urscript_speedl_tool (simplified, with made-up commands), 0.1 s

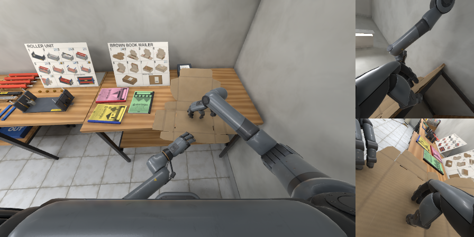R 118 626 472, 13 99 5, -95 10 31, 38, tips 17 19 123, 26 72 124, 6 75 125, -15 76 121. L 71 635 295, 60 61 51, -47 79 -39, 27, tips 17 -25 123, 26 -69 125, 6 -69 125, -15 -70 121. Base. Head 0 54. Camera 647, 0 81 59, 100 0 0

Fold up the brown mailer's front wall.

right: speedl(in_tool([0.000, 0.000, 0.000, 0.00, 0.00, 0.00]), a=5)
right: rq_move(145)
right: set_thumb([0.000, 0.000, 0.000])
right: set_index([0.000, 0.000, 0.000])
right: set_middle([0.000, 0.000, 0.000])
right: set_ring([0.000, 0.000, 0.000])
left: speedl(in_tool([-0.051, -0.089, 0.002, -0.17, -0.15, -0.09]), a=5)
left: rq_move(181)
left: set_thumb([0.000, 0.000, 0.000])
left: set_index([0.000, 0.000, 0.000])
left: set_middle([0.000, 0.000, 0.000])
left: set_ring([0.000, 0.000, 0.000])
set_base([0.000, 0.000, 0.00])
set_head([0.00, 0.00])
